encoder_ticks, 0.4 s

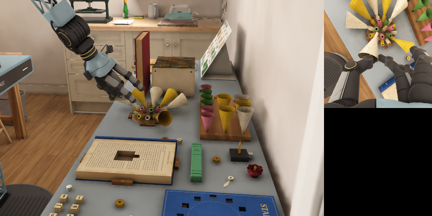R joints 59 27 48 134 24 8 -10, 612 -64 955, 43 27 -86, 80 -55 23, 0, tips 0 -13 175, 30 94 176, 0 8 178, -30 95 176. Torso joints 489. Base. Camera 831 -1224 1379, -4 92 -38, 100 4 0
2720,2356,2591,3568,2322,2136,1929,0,0,-13,175,30,94,176,0,8,178,-30,95,176,489,0,0,2048

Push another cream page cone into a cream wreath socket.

2817,2467,2657,3634,2375,2001,1960,0,0,-6,173,30,94,176,0,-4,173,-30,94,176,489,0,0,2048
